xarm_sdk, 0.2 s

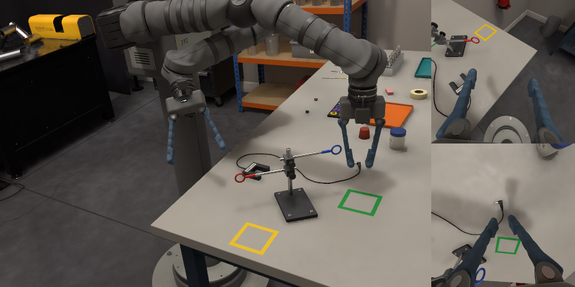R 707 -148 39, 3 -7 -100, 92 38 0, 25. L 357 -352 84, 50 -48 -72, -79 -60 -15, 124. Camera 1012 -1060 617, -56 68 -47, 80 58 -12
right.set_servo_cartesian([706.6, -148.2, 39.0, -179.9, 4.6, 112.6])
right.set_gripper_position(173)
left.set_servo_cartesian([356.6, -351.6, 84.4, -168.4, -42.3, -60.8])
left.set_gripper_position(850)

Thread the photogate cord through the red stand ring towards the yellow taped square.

right.set_servo_cartesian([706.6, -141.0, 20.0, -179.8, 4.9, 111.9])
left.set_servo_cartesian([356.4, -351.5, 84.7, -168.5, -42.3, -60.8])
